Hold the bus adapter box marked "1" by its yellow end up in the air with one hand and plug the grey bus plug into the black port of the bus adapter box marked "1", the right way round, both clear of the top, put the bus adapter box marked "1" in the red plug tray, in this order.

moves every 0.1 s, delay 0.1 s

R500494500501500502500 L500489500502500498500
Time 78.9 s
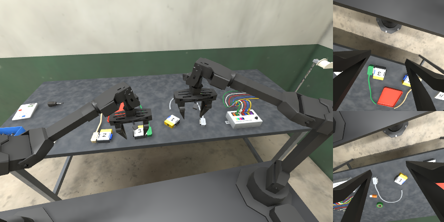C541 R525603362501600499402501480066 L467619349498600499402498481066

R498496506501504503500
R494501515501511504500
R488512530501520505500
R482524546501528506500
R478534557501533507500
R476540561502535508500
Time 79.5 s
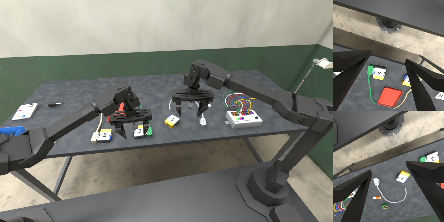C541 R521609370498600499400498502066 L467619349498600499402498481066

R476544562503535508500
R475546560504534508500
R475548559504531507500
R475549558504528507500
R476546553504523506500
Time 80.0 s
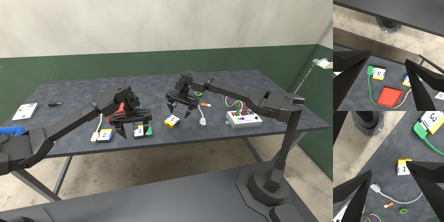C541 R512630392492600503412491546066 L467619349498600499402498481066

R478541547504517505500
R481531538503510504500
R483522530503505503500
R487512522
R490504516
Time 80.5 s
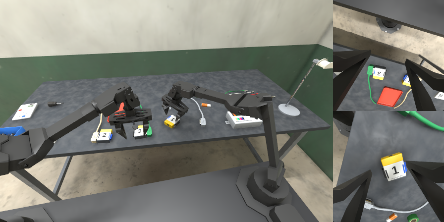C541 R505648407490599507422488561066 L467619349498600499402498481066

R493498511
R496494509
hold
hold
hold
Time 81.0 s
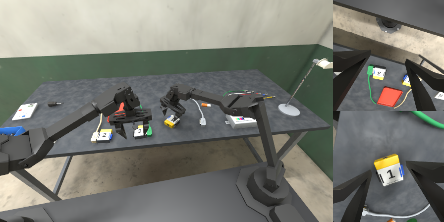C541 R503651409490599507422488562066 L467619349498600499402498481066

R500494505502500501500
R501498503501499501500
R502503503501498500500
R502508503
R502511503501499500500
R502511503
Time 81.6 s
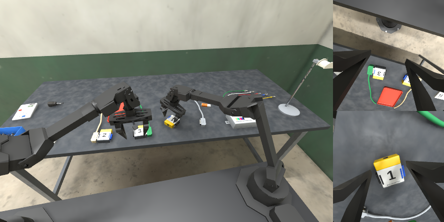C541 R503654409491599507421488560066 L467619349498600499402498481066

R501510504
R499509504
R496504505
R493499505502499501500
R492496505501499501500
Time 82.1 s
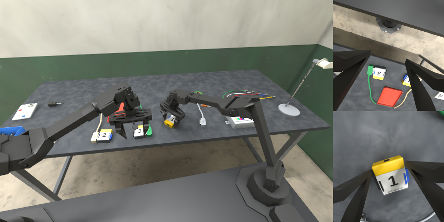C541 R503660409492599506421490560066 L467619349498600499402498481066

R491494504500499500500
R492496502498499497500
R493498501497499495500
hold
R494494501499500498500
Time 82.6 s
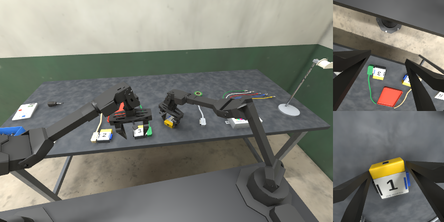C541 R502662409497600502420497560066 L467619349498600499402498481066

hold
hold
R495491502502500502460
R495490502502500502460
R495490502502500502490
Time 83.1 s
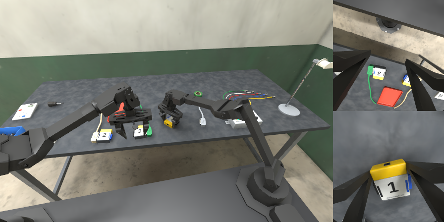C541 R502662409499600501420499560062 L467619349498600499402498481066

R495490502502500502490
R495488502502500503490
R492476500503500504500
R488463496505503505500
R482457488505510505500
R474455480505519505500
R468465472504527504500
R466479467503533503500
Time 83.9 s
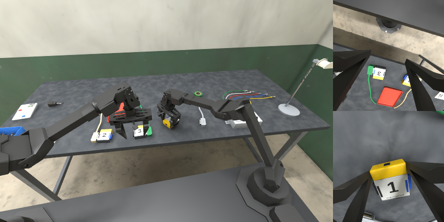C541 R498658404500600501433499574062 L467619349498600499402498481066

R467487467503531503500
R470493471503527503500
R476500477503518502500
R483506483502510501500
R489506490
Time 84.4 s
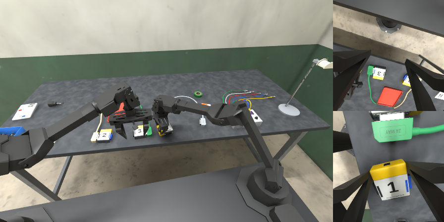C541 R489660392500600503463498593062 L467619349498600499402498481066

R493504495
R496501498
R497498500
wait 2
R496491500501500502510 L500487499
R495485501502500503500 L499486499502500497500
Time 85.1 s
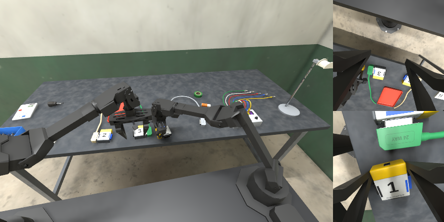C541 R487662390501600503463497593062 L467619349498600499402498481066

R494479502 L499485499
R494473503503500504500
R496467505503500505500
R500462507 L499486500502498497500
R511454508503501505500 L501489505500490495500
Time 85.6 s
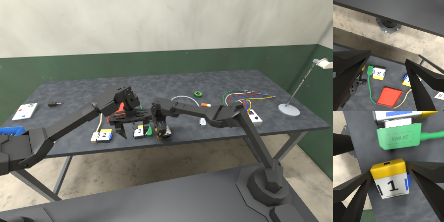C541 R488661390501600503463498593066 L467619349498600499402498481066

R525447510502503505500 L504494513497479493500
R544448514501507504500 L510502528494465489500
R561452518500511505500 L515511543492453486500
R572459522500514505500 L517518551491445484500
R578466525500516506500 L518520552493442481500
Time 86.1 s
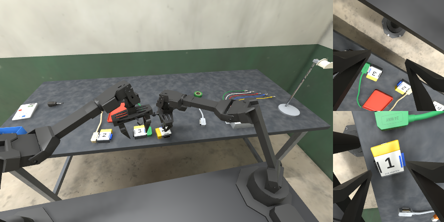C541 R501649394499600501470498595066 L470623356509599492417503444066

R580475525500517506500 L520515550496441478500
R580482525500517506500 L522510548500442476500
R579491525501517506500 L524520548502443478500
R576498526501517505500 L525527548504446479500
R567508526500514504500 L525525545507454482500
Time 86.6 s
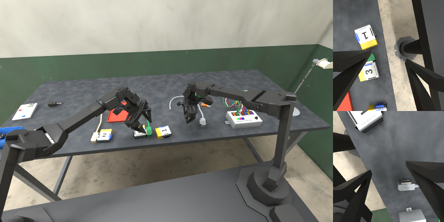C541 R532646403495600499492501600066 L478636376536593506487511402066

R556516524500511503500 L523523541507465485500
R540517520500507503500 L518521534506478490500
R526515517 L512517526505488494500
R513510514501502502500 L508508519
R505505512502501501500 L506497514
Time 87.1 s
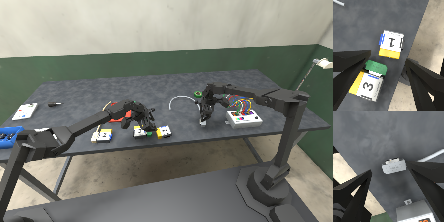C541 R552653412492600498505502600066 L484649390541587527529516405066

R501500509 L505490510
L503487508
hold
hold
hold
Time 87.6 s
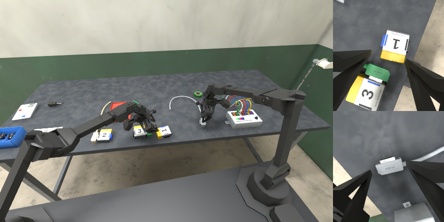C541 R552655413493600498505502600066 L485651391541587528529517406066

R497496506502499497500 L506487501503500499500
R496500504502498493500 L510489496503500500500
R495506502501498492500 L513493493503500501500
R494510499501498493500 L516496490503501502500
R496510500 L515502491503501502500
R498507502501500498500 L510505495
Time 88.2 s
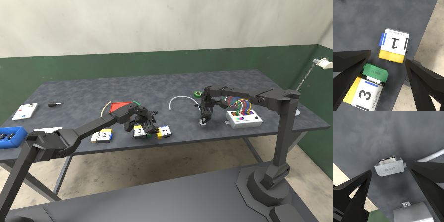C541 R552659413501600497504503600066 L487654389538588528528518406066

R499506502 L505506500
R499505501 L501505504502500499500
R498505501 L499501507
R498504501 L497495511502500498500
R498503501 L497493512501499497500
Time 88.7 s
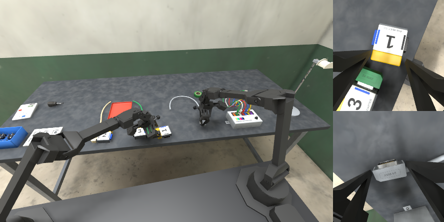C541 R552662413503600497504503600066 L488659388536589529527519406066

L498492512500499496500
L500495509496499496500
L501496506494499495500
L502494506
L501491506498499496500
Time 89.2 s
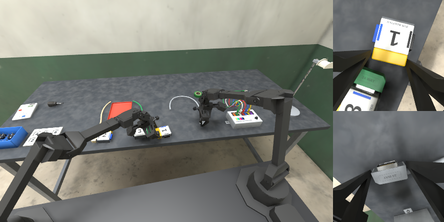C541 R552664413503600497504503600066 L487663389538590523529512405066

hold
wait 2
L503485506
hold
hold
R498497501501499500460 L503485506503500497460
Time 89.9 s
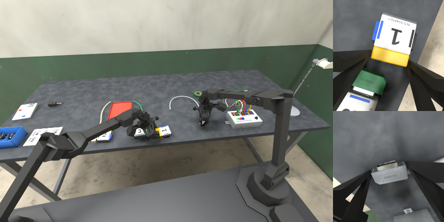C541 R552664413503600497504503600066 L487664390539590521529510405066

R498497501501499500460 L503485506503500497460
R498497500501500500460 L502485506503500497460
R498497500501500501490 L502485505503500498490
R498494500501500501490 L502483504502500498490
R496481501503500502490 L500469502503500497490
R494464499504500503500 L499453499504500496500
R490450491504500505500 L498436496505501495500
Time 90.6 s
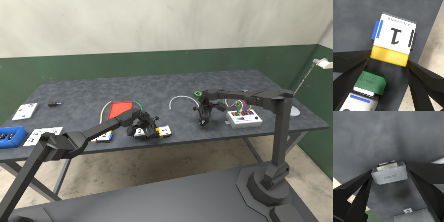C541 R552664413503600497504503600059 L486664390538590521529509405062

R485439483505501508500 L498419495507504493500
R477434475506503517500 L502407494510511488500
R472434468507504527500 L505403492513518483500
R467435463507504536500 L507403492516523478500
R463438461507502541500 L508404492518525474500
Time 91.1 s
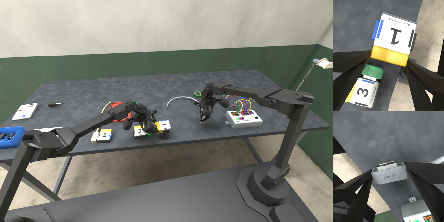C541 R546645404485599500507501600059 L487644386549585520516514402062

R462441460504501544500 L509408492519525471500
R461444460502499545500 L511411491519524469500
R461446459498497545500 L512413491520523467500
R460447458495495544500 L512414490521522466500
R459449456490492543500 L512419490522520465500
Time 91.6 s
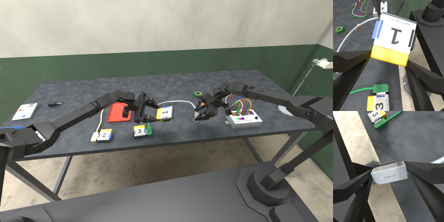C541 R531627387435576498502504600059 L492620382580559513488536408062

R458451454485490542500 L512425490523518465500
R459450454481489540500 L512425490525516464500
R460450454478488538500 L512422490527514464500
R460451456474488536500 L512424487528513465500
R462451458472488533500 L512428485528511467500
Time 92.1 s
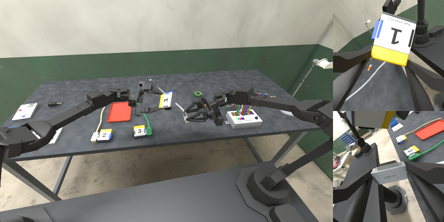C541 R516611369408531474482524595059 L498598379598518502489570429062

R465451464473490528500 L510435484526509472500
R469451470477492523500 L508442483522507477500
R476454478485495516500 L503448480516505483500
R482456486492498511500 L499454479511503488500
R489463494 L496462482
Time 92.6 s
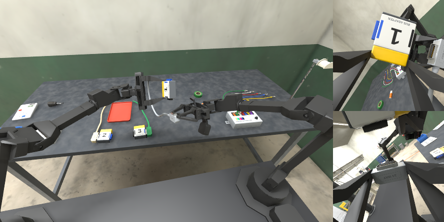C541 R504596356409492460461545580059 L501583375599490493505588453062

R494470499 L494466484505501494500
R498475500503500505500 L493467486
hold
hold
R501483498
